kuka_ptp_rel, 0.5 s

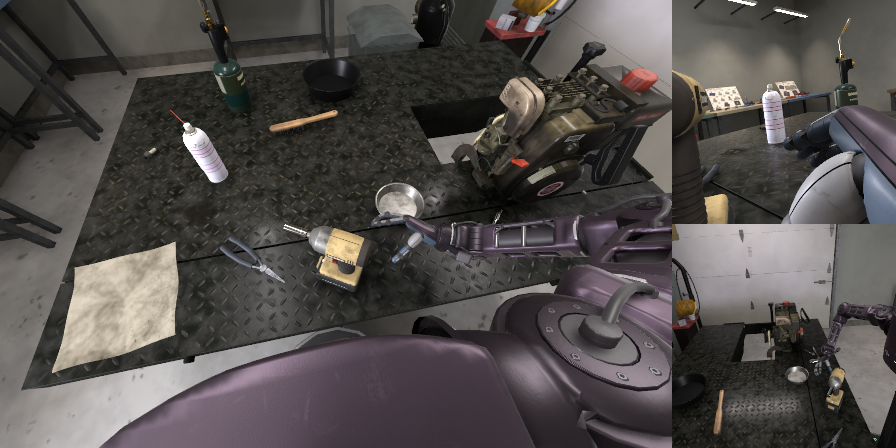R joints 59 74 -120 100 36 49 64, 337 -185 115, -7 87 -49, 85 31 42, 81, tips 12 -11 103, 18 88 105, 3 90 105, -11 90 102, -24 88 86. Torso joints 758. Base. Head -12 60. Camera 115 -17 637, 49 -10 -87, -21 -98 0

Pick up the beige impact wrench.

PTP_REL {A1 -7.37, A2 -3.56, A3 0.65, A4 2.01, A5 11.49, A6 4.73, A7 4.29}
